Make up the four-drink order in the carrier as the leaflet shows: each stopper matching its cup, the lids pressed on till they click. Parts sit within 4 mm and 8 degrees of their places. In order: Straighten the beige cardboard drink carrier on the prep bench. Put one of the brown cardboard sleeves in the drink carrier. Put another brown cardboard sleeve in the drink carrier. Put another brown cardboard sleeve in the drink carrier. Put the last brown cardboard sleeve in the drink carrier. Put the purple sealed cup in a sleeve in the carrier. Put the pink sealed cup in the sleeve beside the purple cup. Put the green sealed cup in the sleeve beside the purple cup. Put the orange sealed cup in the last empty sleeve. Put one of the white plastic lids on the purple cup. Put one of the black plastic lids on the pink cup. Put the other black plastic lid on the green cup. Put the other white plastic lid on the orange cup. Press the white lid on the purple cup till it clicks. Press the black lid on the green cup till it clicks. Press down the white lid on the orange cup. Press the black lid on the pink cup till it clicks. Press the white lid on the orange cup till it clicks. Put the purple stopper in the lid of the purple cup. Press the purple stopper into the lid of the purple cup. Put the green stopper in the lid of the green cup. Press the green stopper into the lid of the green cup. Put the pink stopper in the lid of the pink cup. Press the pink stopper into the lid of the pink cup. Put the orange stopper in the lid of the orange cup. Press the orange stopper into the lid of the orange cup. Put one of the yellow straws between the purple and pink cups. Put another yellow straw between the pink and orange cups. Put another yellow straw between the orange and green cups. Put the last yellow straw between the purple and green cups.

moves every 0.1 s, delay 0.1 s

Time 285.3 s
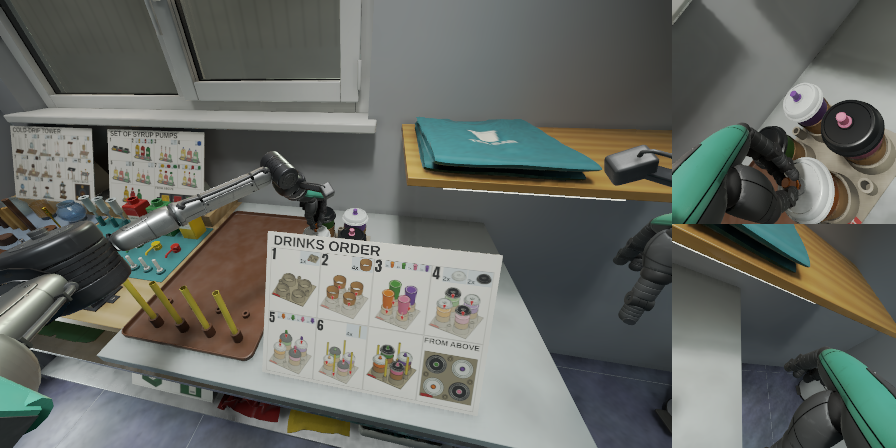C536 R594568300501600500569499572096t515488623i521606624m504606625r487607622l472604602e621556219 L483602385494600501451498413004t515464624i524447625m506443626r490457556l478458551e411558306

hold
L500500500
L500502502
L499503502
L499503502
L499503501
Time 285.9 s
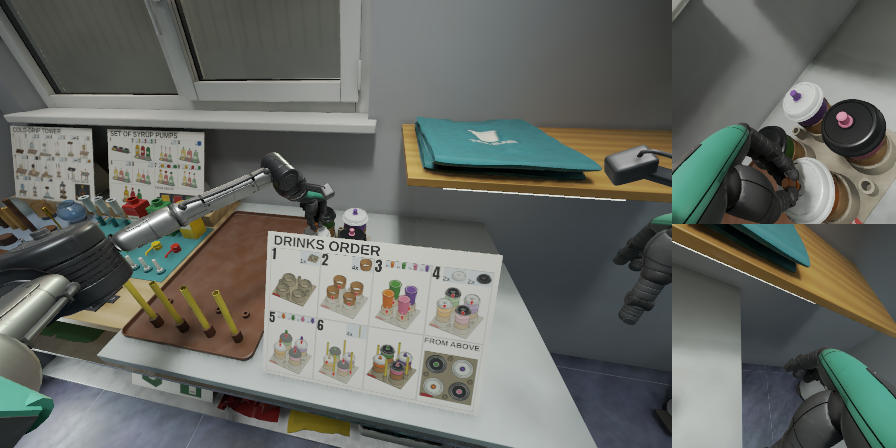C536 R594568300501600500569499572096t515488623i521606624m504606625r487607622l472604602e621556219 L483603386494600501451498413004t515464624i524447625m506443626r490457556l478458551e412558306

L500504500
L499506500t502492498m500504498
L499508500500500500500t502491497i498504498m500505497
L499507500t502489497i498505498
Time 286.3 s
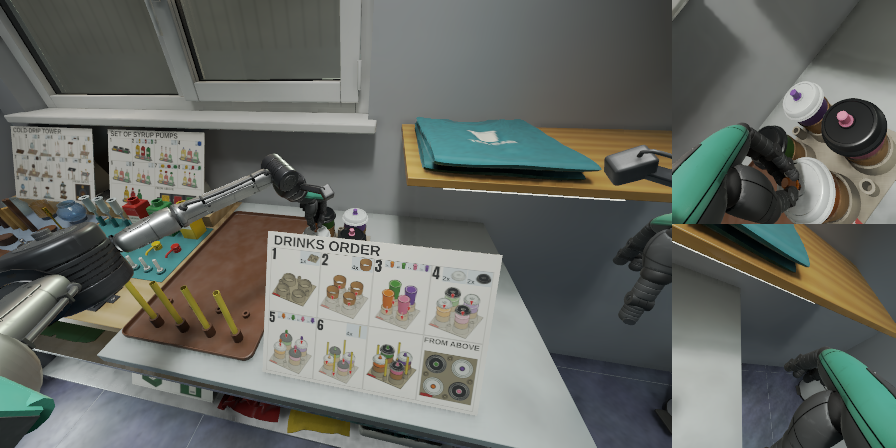C536 R594568300501600500569499572096t515488623i521606624m504606625r487607622l472604602e621556220 L483604386494600502451499413004t515464624i524447625m506443626r490457556l478458551e412559306

hold
hold
L499506499502500501500t502490497
L499506498505500501500
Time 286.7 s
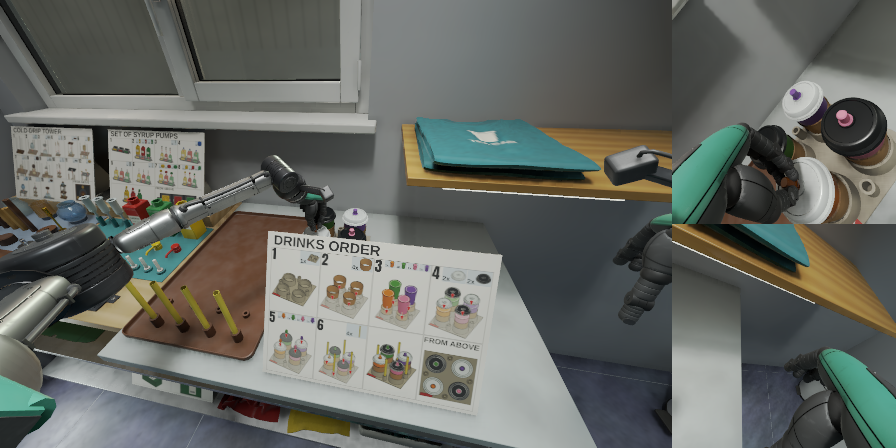C536 R594568300501600500569499572096t515488623i521606624m504606625r487607622l472604602e621556220 L483604386495600502451499413004t515464624i524447625m506443625r490457556l478458551e412559306

L499506497507500501500
L499505497506500501500
L499505499504500501500
hold
